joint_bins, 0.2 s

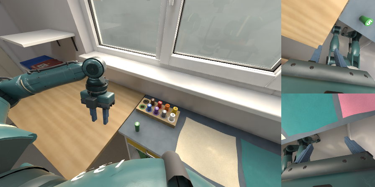R joints 29 135 -82 128 106 -35 7, 128 -518 876, 1 0 -100, -33 -94 0, 103. L joints 72 62 -68 127 104 -108 67, 292 241 952, -32 1 -95, 0 -100 0, 41. Torso joints 368. Base. Head 15 42. Camera 110 22 1302, 72 19 -67, 26 -97 0

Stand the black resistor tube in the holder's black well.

134 121 133 120 128 133 124 225 128 128 128 128 128 128 128 94 128 128 128 128 128 128
